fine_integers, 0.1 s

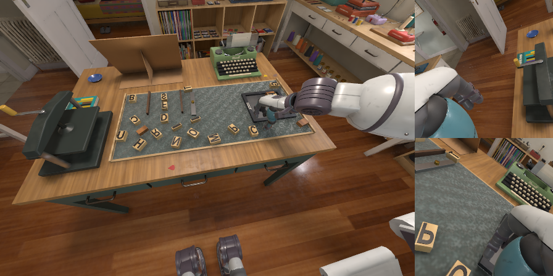R 560 -345 79, 0 0 -100, 100 10 0, 34, tips 21 21 153, 21 95 155, 9 55 93. L 369 563 395, 0 1 -100, -88 -48 0, 119, tips 22 14 152, 30 -130 154, 6 -130 154. Base. Camera 220 -16 563, 53 -12 -84, -23 -97 0
56031,-34471,7929,-21086,-23238,-32,3382,2129,2076,15299,2135,9521,15489,894,5476,9252,36949,56305,39520,-26984,16008,47,11900,2155,1356,15194,2990,-12963,15358,581,-13015,15447,0,0,0

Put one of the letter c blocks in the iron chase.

54268,-32779,6988,-22667,-21698,-22,3333,2128,2086,15299,2073,9479,15485,894,5479,9267,36941,56289,39536,-26984,16009,42,11900,2155,1352,15195,2990,-12963,15359,581,-13015,15447,8,-11,0
